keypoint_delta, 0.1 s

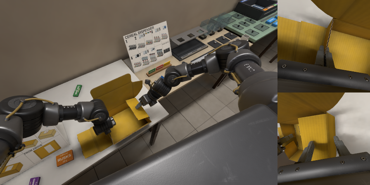R 15 699 404, -48 88 1, 71 38 60, 57. L -196 761 289, -17 95 26, 84 0 55, 3. Base. Camera 802, 0 81 58, 100 0 0

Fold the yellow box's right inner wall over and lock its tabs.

R496506497504505501505501502 L500502500505500503497500498 B500500500
